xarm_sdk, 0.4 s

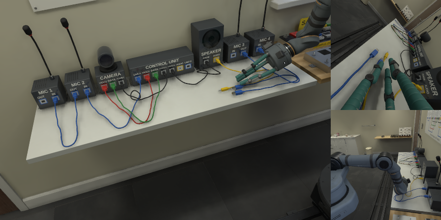R 639 25 793, 73 51 -45, 36 26 90, 27. Base. Camera 502 946 1389, 38 -68 -63, -91 -41 -11
arm.set_servo_cartesian([638.7, 25.2, 793.1, 116.5, 0.5, 125.3])
arm.set_gripper_position(178)
base.move(0.0, 0.0, 0.0)

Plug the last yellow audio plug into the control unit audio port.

arm.set_servo_cartesian([633.4, 32.6, 807.7, 116.6, 0.7, 120.9])
arm.set_gripper_position(188)
